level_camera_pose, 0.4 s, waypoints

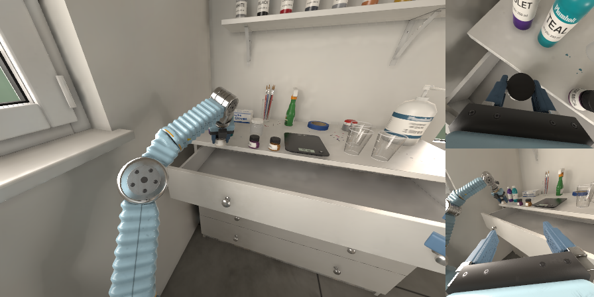R 392 245 167, -46 7 88, 88 -3 47, 94. L -11 277 620, -7 84 54, 99 -1 13, 50. Camera 1181, 0 46 89, 100 0 0
R598561292454507588588497547094 L497569405493584554599499513050

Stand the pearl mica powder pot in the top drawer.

L486585395467584544580501560040
